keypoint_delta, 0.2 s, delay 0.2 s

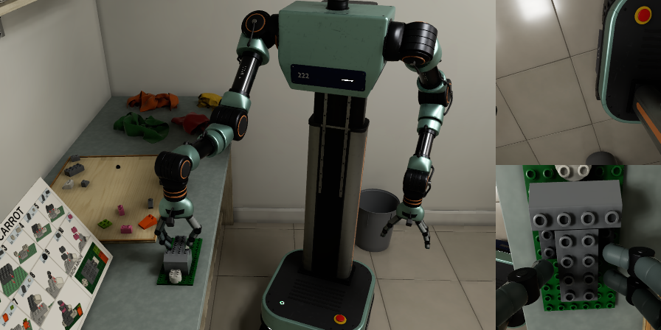R -201 811 1036, -3 100 1, -100 -3 3, 38, tips 0 -28 145, 12 27 146, -12 28 147. L 532 1043 1333, 0 100 0, -92 0 38, 126, tips 0 75 145, 12 -74 147, -12 -74 147. Base. Camera 1681, -1 49 87, 100 2 0

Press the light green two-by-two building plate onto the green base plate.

R500485500504499500495499501t500500500i500501500m500500500 L500500500500500500500500500 B500500500
